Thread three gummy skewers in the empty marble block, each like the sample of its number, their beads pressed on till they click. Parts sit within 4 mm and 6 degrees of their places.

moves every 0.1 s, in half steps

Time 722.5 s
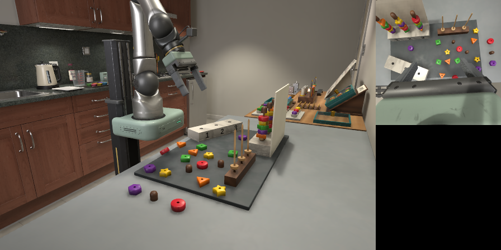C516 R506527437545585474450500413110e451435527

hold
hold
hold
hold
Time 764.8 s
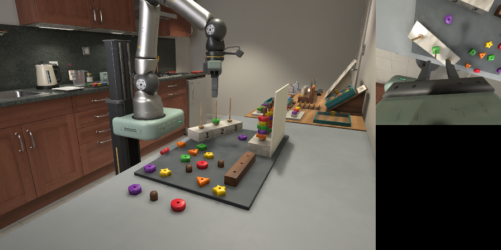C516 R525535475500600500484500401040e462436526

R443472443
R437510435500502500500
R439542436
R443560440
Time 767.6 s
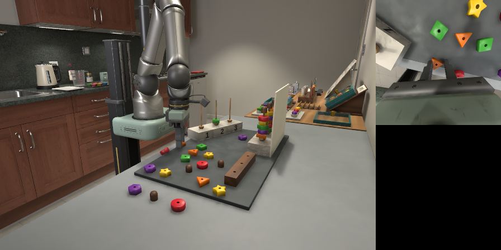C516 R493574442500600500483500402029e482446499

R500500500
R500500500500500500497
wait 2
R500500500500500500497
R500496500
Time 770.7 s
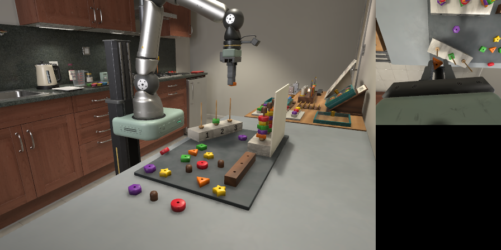C516 R543530487500600500459500409025e469437527

R496554502
R499542502
R500530500
R500522500
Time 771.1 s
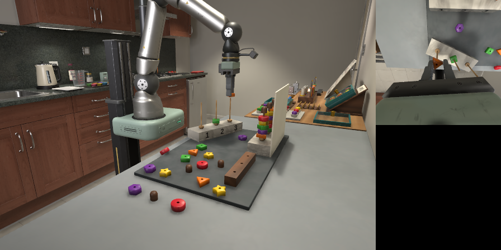C516 R542539487500600500459500409025e473437526

R500512500
R500506500
hold
hold
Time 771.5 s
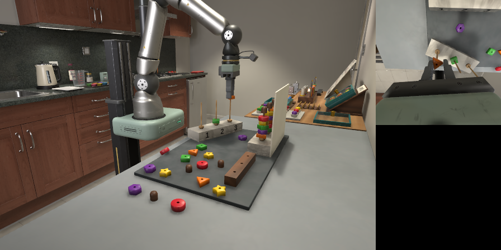C516 R542541487500600500459500409025e474438526

hold
R500532500
R500566500
R501578498
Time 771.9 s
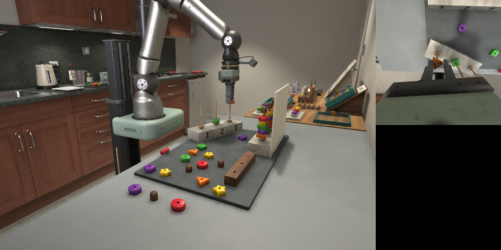C516 R542548487500600500459500409025e477439525

R498574499e549516494
R498556499500500500500
R500534500
R500516500
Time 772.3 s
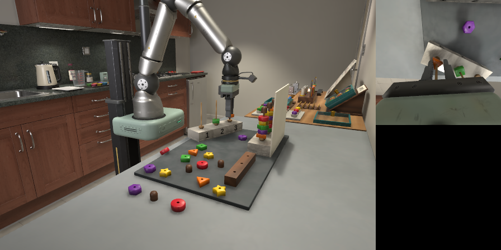C516 R542561487500600500459500409025e486441523

R502506501500500500515
hold
hold
hold
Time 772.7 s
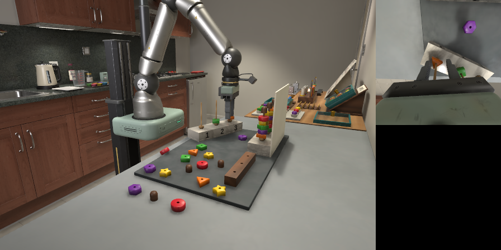C516 R542562487500600500459500409040e486442523

hold
hold
R500476500500504500500
R500446500500510500500
R498422499500516500500
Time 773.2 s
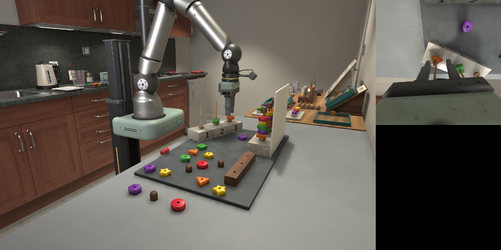C516 R542556487500600500456500410040e483440524

R501408496500520500500
R502402491500522500500
R504408483500522500500
R512444458502522501500
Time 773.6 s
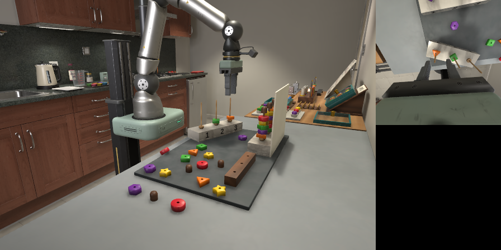C516 R543535485500600500442500419040e472437526

R518486437502522501500
R521534431500522500500
R515566437500522500500
R515582445500522500500
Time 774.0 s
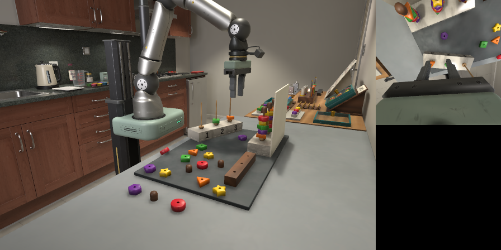C516 R547540471500600501429500430040e484441522

R515586450500524500500
R513588453498524499500
R512586458498522499500
R507570472498518499500
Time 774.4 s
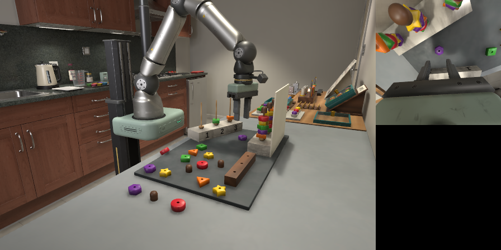C516 R550559461500600501418500443040e498449514

R503548484500514500500
R502528494500508500500
R501514498
R499506502
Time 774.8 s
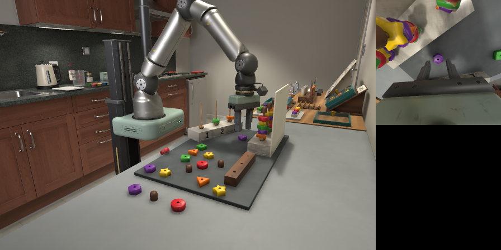C516 R550567459500600500414500449040e502452512

hold
hold
hold
R500516500500502500500
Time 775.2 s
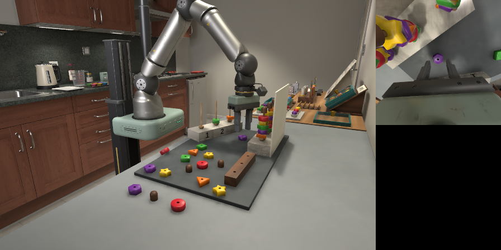C516 R550567459500600500414500449040e502452512

R500530500500504500500
R501532498
R500526500500502500497
R500518500500500500496
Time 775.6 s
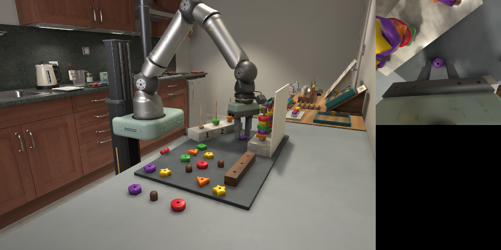C516 R550574459500600500413500451036e505455510

R500508500498500499497
R500502500
R500500500500500500497
hold
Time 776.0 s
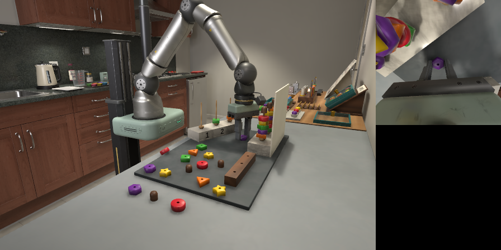C516 R550574459500600500413500451031e506455510

R500500500500500500497
hold
R500500500500500500497
hold
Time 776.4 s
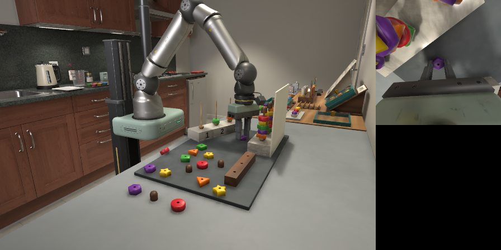C516 R550574459500600500413500451027e506455510

hold
R500500500500500500497
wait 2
R493474502
R482444503500498500497
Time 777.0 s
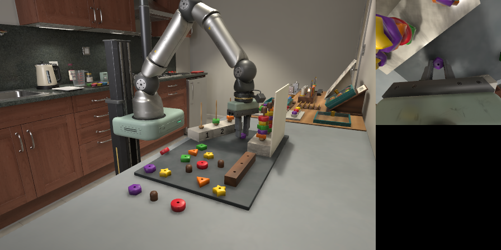C516 R549570459500600500413500451024e504454510

R464420506500496500496
R451412509500494500508
R439410511502494501500
R433414512500494503508
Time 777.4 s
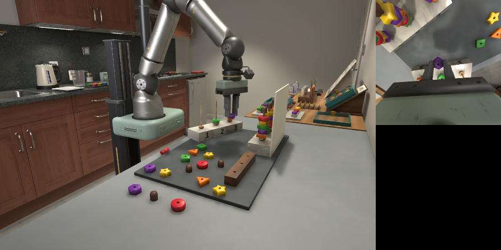C516 R537551461500600500415500447024e489444516

R430418512500494503500
R426418514500494500500
R424420513500496500500
R426424514502496501500
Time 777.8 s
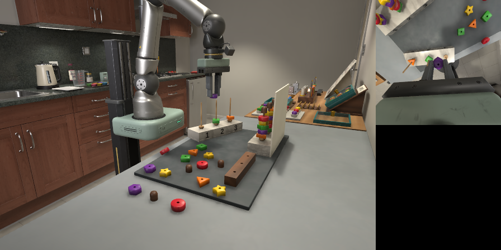C516 R521533464501600500417500444023e468437523

R441442511502496501500
R458460507500496503500
R476478504
R487488503
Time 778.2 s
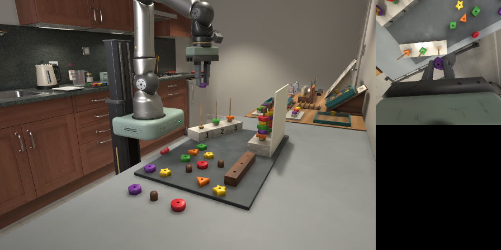C516 R513526466499600500419500442023e455435527

hold
hold
hold
R500532503
R498562506
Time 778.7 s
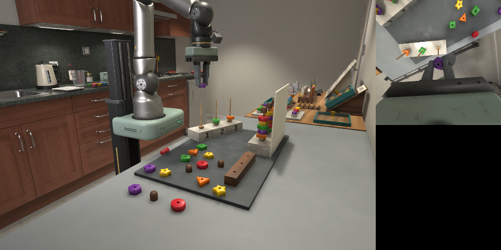C516 R513528466499600500419500442023e456435527

R497566503
R499552502500500497500
R500534500
R500520500
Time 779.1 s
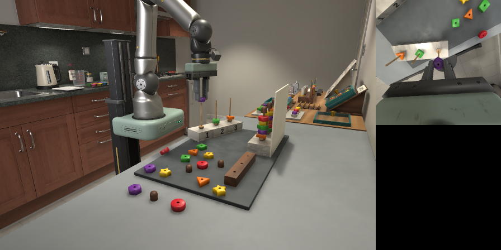C516 R513540466500600500419500442023e461435525

R500512500
R500508500
hold
hold
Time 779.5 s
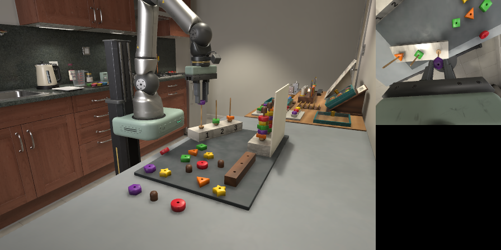C516 R513542466500600500419500442023e462436525

hold
R500530500
R500564500
R501578498499498502500
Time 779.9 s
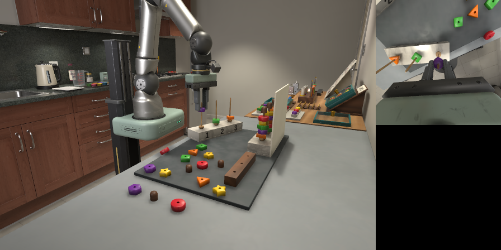C516 R513551466500600500419500442023e466436523

R498572499
R497554500500500500500
R500534500e529510493
R500518500e518506500
